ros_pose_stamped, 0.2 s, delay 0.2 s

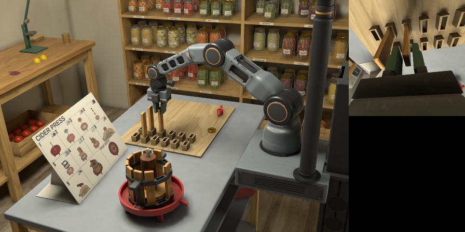R 631 -131 149, 1 0 -100, -100 -1 -1, 23. Base. Camera -177 1420 971, 39 -81 -44, -91 -41 -5
pose: {position: {x: 0.6308, y: -0.1312, z: 0.1486}, orientation: {x: -0.710, y: 0.705, z: -0.004, w: 0.002}}
gripper: {position: 0.0228}
base: {forward: 0.0000, left: 0.0000, turn_left: 0.000}

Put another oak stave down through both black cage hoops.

pose: {position: {x: 0.6308, y: -0.1312, z: 0.1487}, orientation: {x: -0.709, y: 0.705, z: -0.004, w: 0.002}}
gripper: {position: 0.0129}
